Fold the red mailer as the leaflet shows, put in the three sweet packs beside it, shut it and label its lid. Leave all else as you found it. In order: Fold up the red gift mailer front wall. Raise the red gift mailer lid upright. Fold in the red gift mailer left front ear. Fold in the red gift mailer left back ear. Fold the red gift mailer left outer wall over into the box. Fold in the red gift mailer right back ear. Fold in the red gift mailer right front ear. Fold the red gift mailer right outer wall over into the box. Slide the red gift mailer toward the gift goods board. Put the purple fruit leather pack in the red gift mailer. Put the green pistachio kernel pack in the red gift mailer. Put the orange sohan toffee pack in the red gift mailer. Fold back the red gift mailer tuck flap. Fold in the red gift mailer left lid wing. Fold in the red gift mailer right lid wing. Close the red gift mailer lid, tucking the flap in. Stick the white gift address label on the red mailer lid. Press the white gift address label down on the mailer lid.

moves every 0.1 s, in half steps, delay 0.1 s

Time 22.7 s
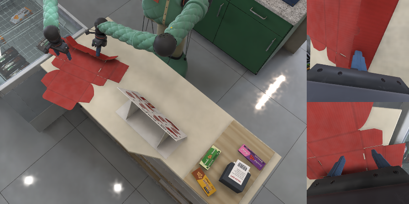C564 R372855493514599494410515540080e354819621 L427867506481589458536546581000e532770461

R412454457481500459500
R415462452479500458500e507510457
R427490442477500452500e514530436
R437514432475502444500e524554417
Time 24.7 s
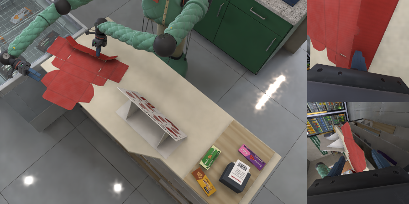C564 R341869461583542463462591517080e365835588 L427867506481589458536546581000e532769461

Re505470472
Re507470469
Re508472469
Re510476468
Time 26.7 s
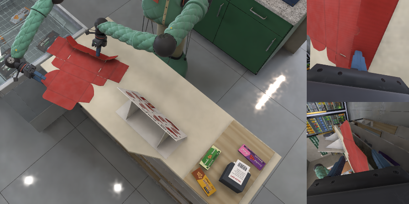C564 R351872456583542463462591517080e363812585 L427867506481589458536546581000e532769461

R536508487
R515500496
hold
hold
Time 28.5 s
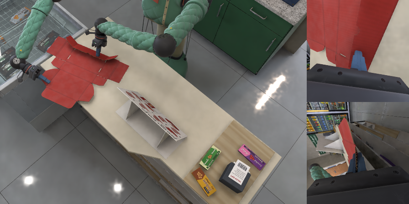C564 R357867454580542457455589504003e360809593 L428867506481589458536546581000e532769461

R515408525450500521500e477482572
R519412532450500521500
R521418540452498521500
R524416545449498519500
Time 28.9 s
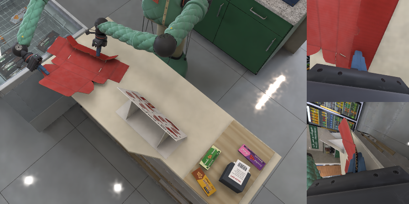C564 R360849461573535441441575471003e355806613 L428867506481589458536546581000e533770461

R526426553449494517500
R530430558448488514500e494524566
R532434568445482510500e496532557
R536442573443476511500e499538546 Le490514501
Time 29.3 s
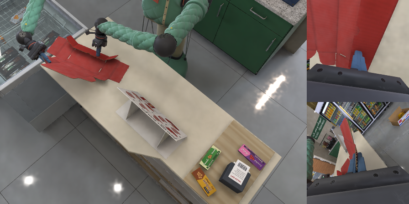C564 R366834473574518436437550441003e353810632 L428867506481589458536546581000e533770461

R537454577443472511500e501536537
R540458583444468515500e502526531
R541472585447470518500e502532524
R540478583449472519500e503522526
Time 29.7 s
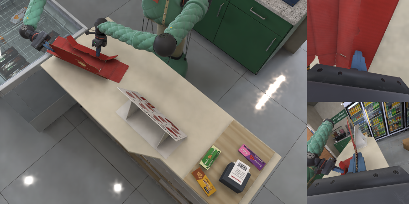C564 R372827488584503446446517417003e353814640 L427867506481589458536546581000e532769461

R532486566461478516500
R524494545472484511511
R514494523485490506500
hold
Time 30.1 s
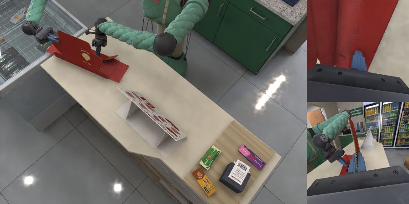C564 R378825501591500458458487410014e354817648 L427867506481589458536546581000e532769461

hold
R504498501
R506504500
R510512497
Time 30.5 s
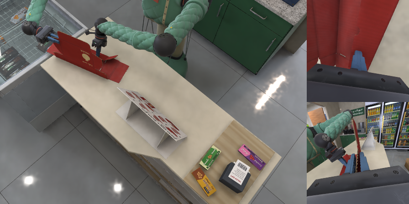C564 R378826501591500459459488410014e354817648 L427867506481589458536546581000e532769461

R513524493
R516530490
R514526492
R511516495500500500486
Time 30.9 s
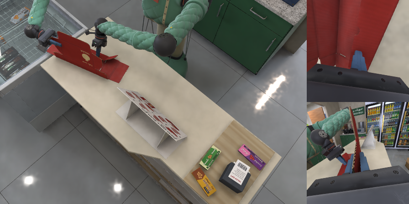C564 R381832499591500459459488410014e354819646 L427867506481589458536546581000e532769461

hold
R504500501
hold
R502498499502500499500
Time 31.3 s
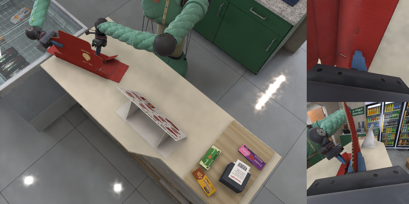C564 R381833499591500459459488410003e354820646 L427867506481589458536546581000e532769461

R500498492511500495500
R496498486521500493500
R496500486522498490500 L504506501
R499504490519498493500e499498471 L505502503
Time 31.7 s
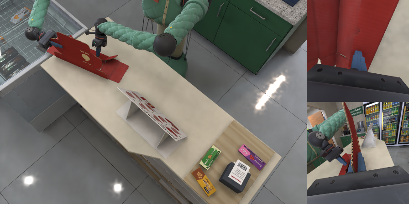C564 R380833496591500459459500409003e353820643 L427867506481589458536546581000e532769461

R501506496 L507494511
R502506499506500498500 L511482518503500497500
L511466520513500495500
L511454518522500490500
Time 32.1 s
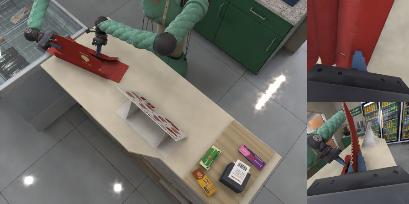C564 R380833495591500458458504409003e353819642 L429864509483591461537542583000e534768461

R505506503 L513442511533502485500
L520438505539510482500
L531444498531532484500
L541460498514556490500
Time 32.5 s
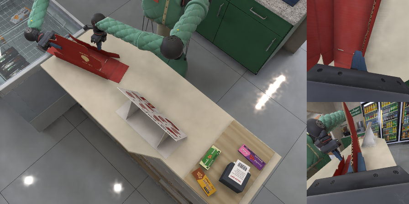C564 R380833495591500458458504409003e353819642 L432853510491598483546520587000e541769457

L547472498499574498500
L549482500493586504500e557508479
L550486501489590505500
L550486501489592505500
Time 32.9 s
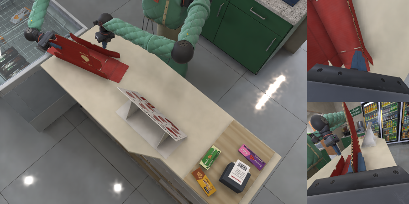C564 R380833495591500458459504409003e353819642 L443848510483598489590520540000e558770450

L550488501489590505500
L548488500489586505500e563520481
L540490502493570504500e552516486
L528492503495548503500e533514491
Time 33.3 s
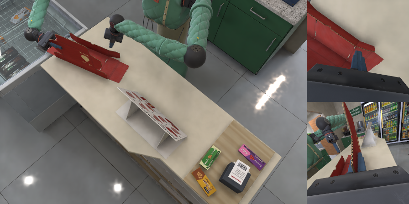C564 R380833495591500459459504409003e353819642 L452846510474596495595525479000e572773446

L515494502497526503500
L506496500500510500500
hold
hold
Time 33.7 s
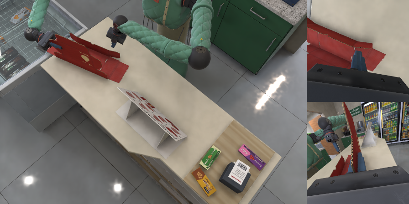C564 R380833495591500459459504409003e353819642 L454846510473596497591525467000e575774446

L519504516502494508500
L533514531506490515500
L538536534509488518500
L532556527509488518500
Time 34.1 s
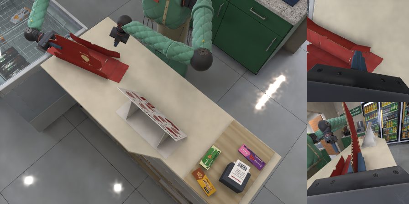C564 R380833495591500459459504409003e353819642 L459850515464593499590534474000e581779444

L515572509505492511500e513566486
L498576486e501556489
L491558467502500501500e509540494
L491528451504502499500e523528494
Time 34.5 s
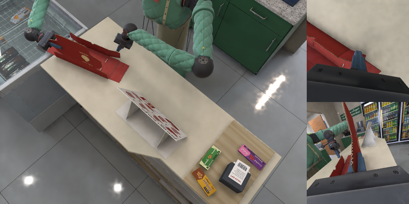C564 R380833495591500459459504409003e353819642 L460864514460592500589539478000e582788442

L487508443509504496500e522518496
L479500442513508493500
L465498451514510490500
L453500461513512486500
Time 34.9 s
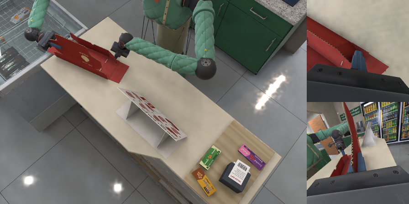C564 R380833495591500458458504409003e353819643 L455866501465593510590537477000e585792442

L443502478510514483500
L438504491505516480500
L440504509498520478500
L444502523493520475500
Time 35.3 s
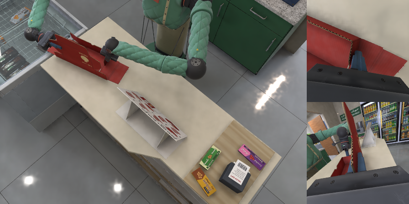C564 R379833495591499458458504409003e353819643 L442867499482597518591524466000e568793444

L452502537489516474500e375474535
L463502547489510472500
L479502553490504478500
L490502550494502485500
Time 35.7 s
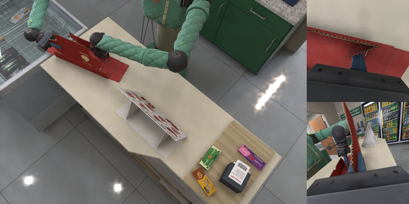C564 R380833495591499459459504409003e353819642 L433869508502599512591503458000e545787451

L499500529
hold
hold
hold
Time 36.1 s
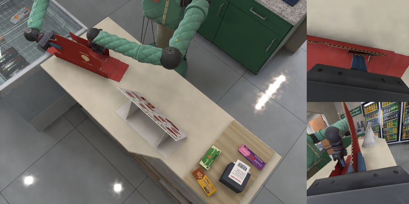C564 R380833495591499459459504409003e353819642 L432869511505599511590500457000e541786453

hold
hold
L501498502
hold
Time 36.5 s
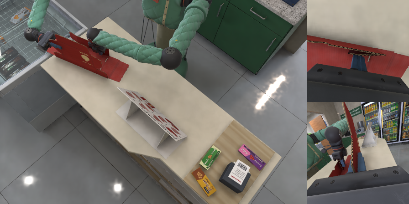C564 R380833495591499459459504409003e353819642 L432869512505599511590500457000e541786453

hold
L502498501
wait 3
L503500497501500502500
L509502473502500508500
L518502450505498517500
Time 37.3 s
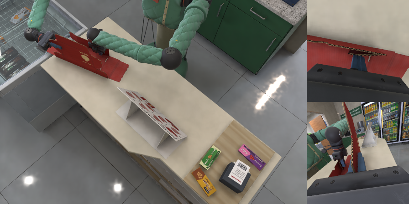C564 R380833495591499459459504409003e353819642 L432870510503599512590503457000e544787451

L536502439509490527500
L550498446512486530500
L554478461509484529500
L548450479507482525500e596502481
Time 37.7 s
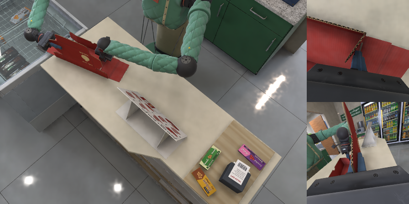C564 R380833495591499459459505409003e353819642 L441869498481597518591524466000e568793444

L536422487505484519500e574478491
L527410485504486515500
L530432465510478522500
L540462438515466535500
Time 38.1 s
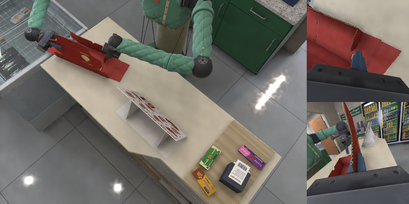C564 R380833495591499459459504409003e353819642 L448853493464592518590539481000e587789442

L547492418519460543500
L540508409522464544500e630580506
L520524402521470540500e601580509
L498536405518480530500e556578508
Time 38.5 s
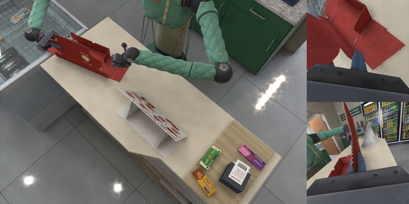C564 R380833495591500459459505409003e353818642 L455853474434573517575565511000e615803443

L468542417514488521500e501572502
L443536438510496514500e462554496
L433536474508502508500
L440532509507506504500
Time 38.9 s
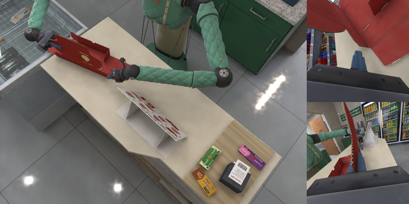C564 R380833495591499459459505409003e353819642 L447861461426564520567572520000e615813443

L466522538505506503500
L495510553
L512504561494494500500
L513502565487488497500
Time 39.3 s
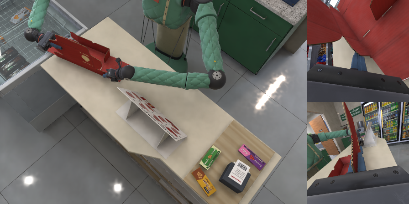C564 R380833495591500459459504409003e353818642 L442866470425563522566572520000e607816442

L503502565479486491500
L489504563469488485500
L476502552454498475500
Re500506485 L470502543445510463500e362414501
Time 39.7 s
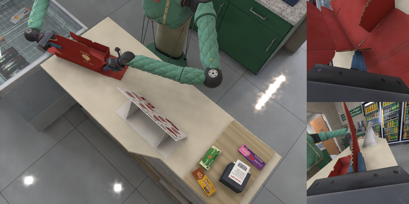C564 R380833496592500460460505408003e353819642 L439867483432573501573568508000e595810441

L463500532440522454500e340384513
L462500522443528449500
L458502515447528446500
L454500506451528447500
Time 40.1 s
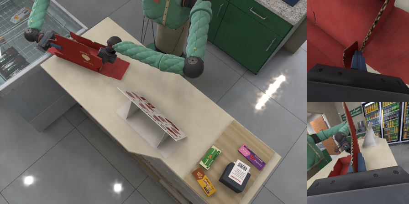C564 R380833495591499460460505409003e353819642 L431868488459588476589534471000e562786446

L449502493461520452500
L450500482472510464500
L464500482484504477500
L482494486
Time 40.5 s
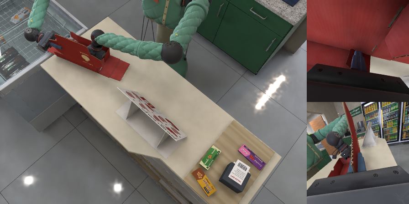C564 R380833495591499459459505409003e353819642 L420869486480589460591501458000e539776456

L504478499501500502500
L523458510506498509500
L543432516516496521500
L555416515526492528500e604498463
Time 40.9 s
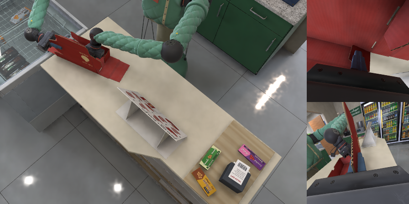C564 R380833495591499458458505409003e353819642 L424861487474590464591510459000e547773453

L572424508541488529500e631518456
L579444502550488524500
L574466497548492517500
L556486500537498507500
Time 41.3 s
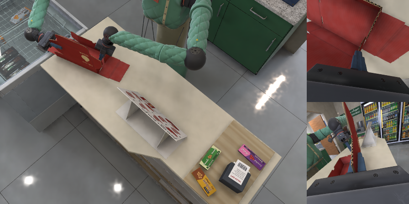C564 R380833495591500458458505409003e353819642 L439848488460591491589536474000e576779444

L530496503523500502500
hold
L502498501
hold
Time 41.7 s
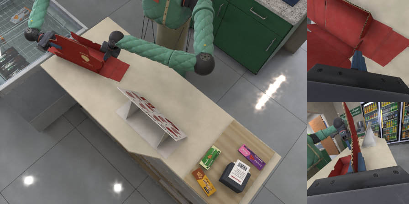C564 R380833495591499459459505409003e353819642 L443848488459591500589540478000e582782443

hold
hold
hold
L504498499
hold
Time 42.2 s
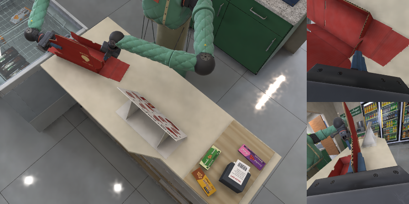C564 R380833495591500459459505409003e353819642 L443848487459591500589540478000e583782443

hold
L502498501
hold
L514498498504500501500
R502504506499500498500 L535500493511498501500
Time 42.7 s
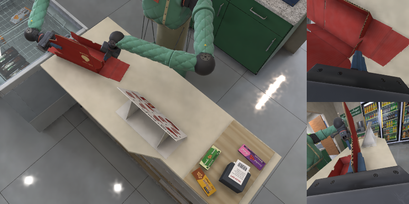C564 R380833495591499459459505409003e353819642 L444848487459591501589540478000e584783443

R501504510 L566502485520498505500
R499504513497498497500 L596504479529496507500e621548495
R497502513497498495500 L609510474534494512500
R498502515498500494500 L606522470535490516500
